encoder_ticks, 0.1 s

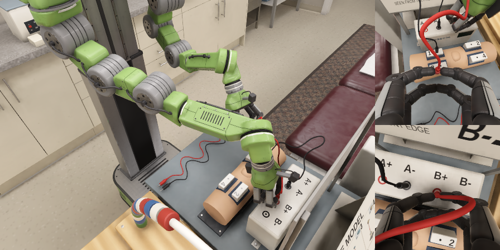R joints -14 50 24 17 27 -88 115, 740 -30 858, 28 9 -96, 25 -97 -1, 6, tips 18 -11 130, 18 11 131, -18 6 130, -18 -6 130. L joints -10 -36 85 65 31 -94 114, 562 99 920, 56 -15 -81, -26 -97 0, 7, tips 18 11 131, 18 -11 131, -18 -7 131, -18 4 131. Torso joints 666. Base. Camera 870 -447 1566, -54 47 -70, 71 70 -7
1890,2617,2319,2240,2351,1050,3355,6,18,-11,130,18,11,131,-18,6,130,-18,-6,130,1933,1637,3019,2787,2404,976,3344,7,18,11,131,18,-11,131,-18,-7,131,-18,4,131,666,0,0,2048

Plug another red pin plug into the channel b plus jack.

1890,2626,2298,2236,2346,1064,3349,0,18,4,120,18,-13,114,-18,-16,113,-18,16,113,1933,1641,3018,2783,2404,976,3344,0,18,8,129,18,-3,126,-18,2,127,-18,-4,126,666,0,0,2048
